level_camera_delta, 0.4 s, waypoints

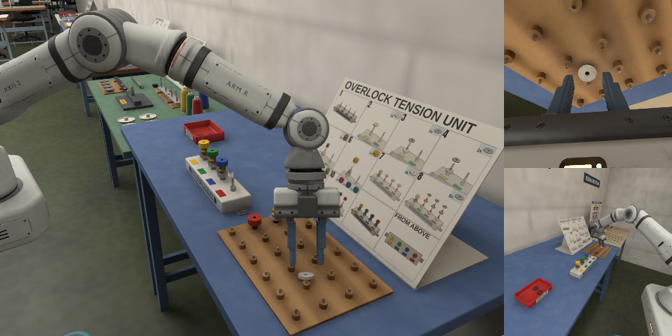R 92 451 563, 1 92 -38, 100 -3 -5, 37. Camera 497, 0 44 90, 100 1 0

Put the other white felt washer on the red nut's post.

R500523491502494504500
